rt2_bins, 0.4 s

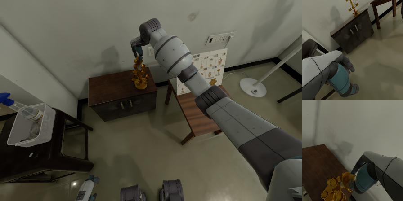R 919 -2 703, 1 0 -100, 88 47 1, 10, tips 21 37 153, 24 80 155, 9 56 87. L 200 339 336, -1 0 -100, -100 0 1, 45, tips 21 -25 153, 30 -91 154, 6 -91 154. Base. Head -7 58. Camera 247 -8 1214, 52 -6 -85, -12 -99 0

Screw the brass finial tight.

0 128 128 128 128 128 128 219 120 121 129 133 135 129 128 128 128 128 128 128 128 128 128 157 128 128 128 128 128 128 128 128 128 128 128 128 128 128
